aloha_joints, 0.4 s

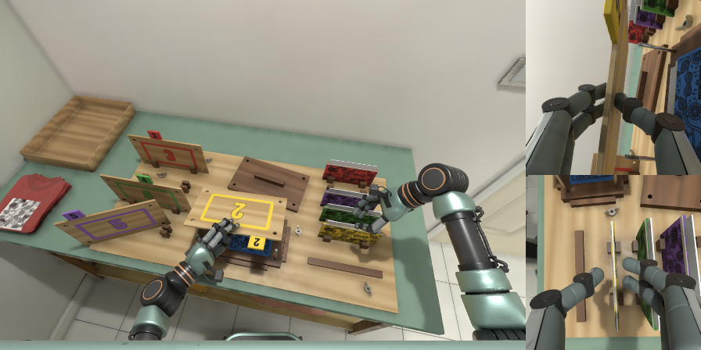R joints 3 28 99 56 -94 20, 445 -270 982, 5 47 -88, 98 -20 -4, 20, tips 0 -19 146, 12 18 147, -12 18 146. L joints -26 -1 94 110 -43 -112, 420 83 982, 77 -64 -4, -12 -7 -99, 0, tips 0 7 144, 12 -9 146, -12 -9 146. Torso joints 890. Base. Head 0 54. Camera 125 -1 1641, 58 0 -81, 0 -100 0
[-0.453, -0.014, 1.646, 1.918, -0.755, -1.952, 0.00, 0.000, 0.007, 0.144, 0.012, -0.009, 0.146, -0.012, -0.009, 0.146, 0.054, 0.485, 1.720, 0.974, -1.647, 0.344, 0.16, 0.000, -0.019, 0.146, 0.012, 0.018, 0.147, -0.012, 0.018, 0.146, 0.890, 0.000, 0.000, 0.000, 0.000, 0.949]

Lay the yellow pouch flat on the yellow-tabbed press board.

[-0.421, -0.015, 1.454, 2.162, -0.922, -2.309, 0.00, 0.000, -0.020, 0.127, 0.012, 0.015, 0.133, -0.012, 0.015, 0.133, 0.053, 0.485, 1.722, 0.974, -1.647, 0.345, 0.16, 0.000, -0.019, 0.146, 0.012, 0.018, 0.147, -0.012, 0.018, 0.146, 0.890, 0.000, 0.000, 0.000, 0.001, 0.949]
